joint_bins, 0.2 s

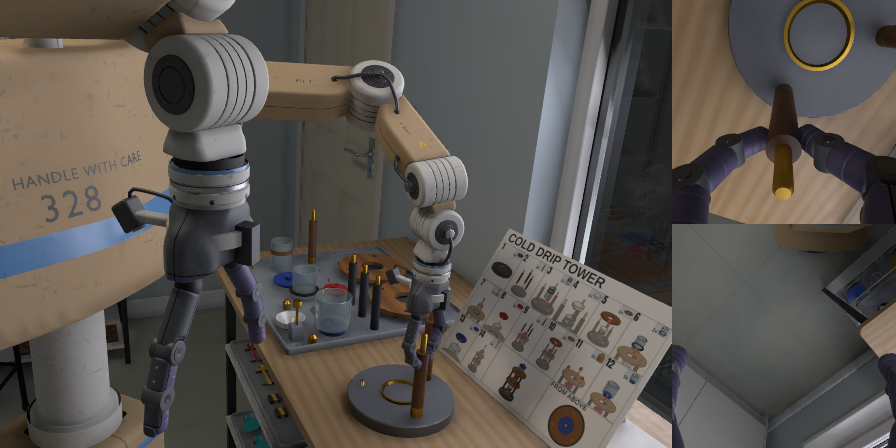R joints 123 23 -102 104 -84 30 80, 366 -183 398, 0 0 -100, 0 100 0, 126, tips 0 -74 146, 0 74 147. L joints 94 36 -126 82 -56 7 29, 425 344 141, 0 0 -100, 32 95 0, 15, tips 0 16 145, 0 -16 146. Torso joints 659. Base. Camera 627 -567 687, -36 88 -33, 92 39 5

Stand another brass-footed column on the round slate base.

129 128 128 127 127 129 127 255 128 128 128 128 128 128 130 129 127 131 128 129 44 0 128 128 129 128 128 128 126 128 128 128
